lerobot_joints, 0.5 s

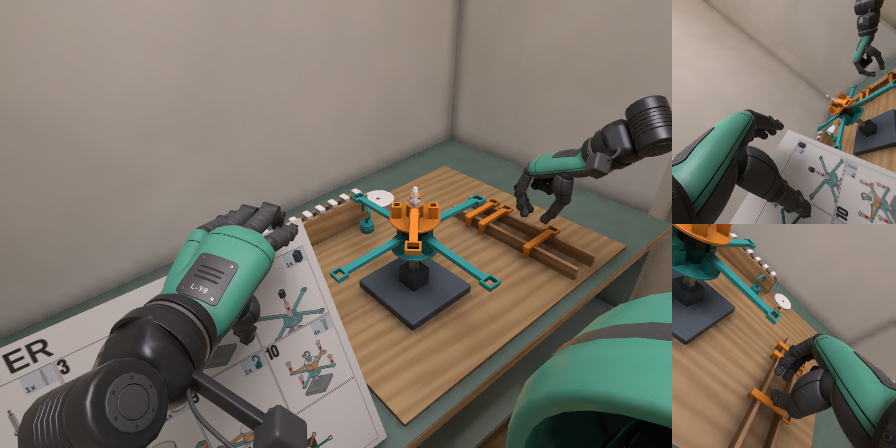R joints 124 92 -129 141 46 -55 56, 415 -258 114, 9 1 -100, 99 11 9, 17, tips 15 31 124, 24 63 125, 7 63 125, -10 40 66, -21 39 60. L joints -5 40 37 134 102 -67 -46, 405 250 266, 54 -39 -74, -34 70 -62, 96, tips 15 12 123, 21 -106 124, 4 -106 125, -13 -107 122, -28 -104 102. Torso joints 253. Base. Camera 75 360 565, 70 -43 -57, -57 -82 -9
{"right_j1.pos": 124.3, "right_j2.pos": 92.1, "right_j3.pos": -129.3, "right_j4.pos": 140.7, "right_j5.pos": 46.4, "right_j6.pos": -55.5, "right_j7.pos": 56.0, "right_grip.pos": 18, "right_thumb_x.pos": 15.0, "right_thumb_y.pos": 30.6, "right_thumb_z.pos": 124.4, "right_index_x.pos": 23.7, "right_index_y.pos": 63.1, "right_index_z.pos": 125.4, "right_middle_x.pos": 6.7, "right_middle_y.pos": 63.1, "right_middle_z.pos": 125.3, "right_ring_x.pos": -9.6, "right_ring_y.pos": 39.9, "right_ring_z.pos": 66.0, "right_little_x.pos": -20.9, "right_little_y.pos": 38.9, "right_little_z.pos": 59.6, "left_j1.pos": -5.0, "left_j2.pos": 39.7, "left_j3.pos": 37.3, "left_j4.pos": 133.9, "left_j5.pos": 101.6, "left_j6.pos": -66.8, "left_j7.pos": -46.0, "left_grip.pos": 100, "left_thumb_x.pos": 15.1, "left_thumb_y.pos": 12.0, "left_thumb_z.pos": 123.1, "left_index_x.pos": 21.1, "left_index_y.pos": -105.7, "left_index_z.pos": 124.2, "left_middle_x.pos": 4.0, "left_middle_y.pos": -106.2, "left_middle_z.pos": 125.3, "left_ring_x.pos": -12.5, "left_ring_y.pos": -106.9, "left_ring_z.pos": 121.5, "left_little_x.pos": -28.1, "left_little_y.pos": -104.4, "left_little_z.pos": 102.2, "t1.pos": 253.0, "forward.pos": 0.0, "left.pos": 0.0, "turn_left.pos": 0.0}

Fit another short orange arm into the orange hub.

{"right_j1.pos": 108.5, "right_j2.pos": 94.9, "right_j3.pos": -120.9, "right_j4.pos": 138.3, "right_j5.pos": 38.1, "right_j6.pos": -52.1, "right_j7.pos": 60.4, "right_grip.pos": 18, "right_thumb_x.pos": 15.1, "right_thumb_y.pos": 30.5, "right_thumb_z.pos": 124.8, "right_index_x.pos": 23.7, "right_index_y.pos": 63.1, "right_index_z.pos": 125.3, "right_middle_x.pos": 6.6, "right_middle_y.pos": 63.2, "right_middle_z.pos": 125.3, "right_ring_x.pos": -9.7, "right_ring_y.pos": 39.9, "right_ring_z.pos": 66.0, "right_little_x.pos": -20.6, "right_little_y.pos": 38.9, "right_little_z.pos": 59.7, "left_j1.pos": -5.1, "left_j2.pos": 39.7, "left_j3.pos": 37.2, "left_j4.pos": 133.9, "left_j5.pos": 101.5, "left_j6.pos": -66.8, "left_j7.pos": -46.0, "left_grip.pos": 100, "left_thumb_x.pos": 15.1, "left_thumb_y.pos": 12.0, "left_thumb_z.pos": 123.1, "left_index_x.pos": 21.1, "left_index_y.pos": -105.7, "left_index_z.pos": 124.2, "left_middle_x.pos": 4.0, "left_middle_y.pos": -106.2, "left_middle_z.pos": 125.3, "left_ring_x.pos": -12.5, "left_ring_y.pos": -106.9, "left_ring_z.pos": 121.5, "left_little_x.pos": -28.1, "left_little_y.pos": -104.4, "left_little_z.pos": 102.2, "t1.pos": 253.4, "forward.pos": -0.1, "left.pos": 0.0, "turn_left.pos": 0.0}
